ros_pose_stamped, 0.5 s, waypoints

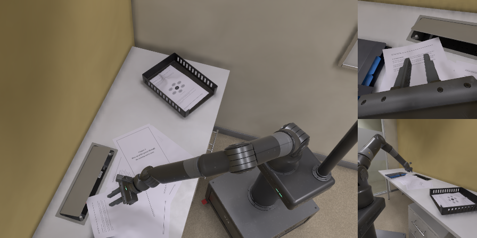R 846 -167 96, 78 -17 -60, -20 -98 1, 29. Camera 917 447 1599, -29 -47 -83, -88 47 4
pose: {position: {x: 0.8463, y: -0.1675, z: 0.0964}, orientation: {x: 0.891, y: -0.085, z: 0.443, w: 0.050}}
gripper: {position: 0.0287}

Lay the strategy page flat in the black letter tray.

pose: {position: {x: 0.8643, y: -0.1486, z: 0.0872}, orientation: {x: 0.893, y: -0.066, z: 0.444, w: 0.040}}
